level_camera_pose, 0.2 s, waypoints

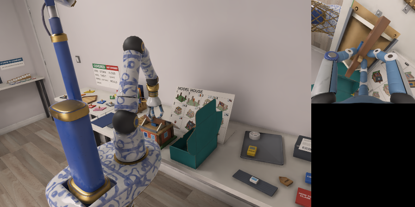R -67 600 1214, -5 100 -5, 66 7 75, 25, tips 0 -25 146, 14 11 143, -14 11 144. Base. Camera 1548, -4 38 92, 99 10 0
R483650553495600495566507575025t500500500i500500500m500500500 B500500500

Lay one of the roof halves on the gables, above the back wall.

R483650553495600495566507575034t500500501i507502503m493502503
